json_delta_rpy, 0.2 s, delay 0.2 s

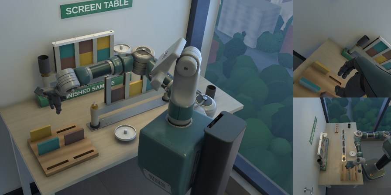R 596 42 235, 2 0 -100, 95 -30 2, 25, tips 15 27 124, 24 66 126, 6 67 125, -10 40 66, -21 39 60. Base. Camera -298 678 1073, 47 -67 -58, -78 -62 7

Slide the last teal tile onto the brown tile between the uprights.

{"arm": {"position": {"x": 3.3, "y": 16.9, "z": -41.4}, "rotation": {"roll": -0.2, "pitch": -0.2, "yaw": 0.5}}}
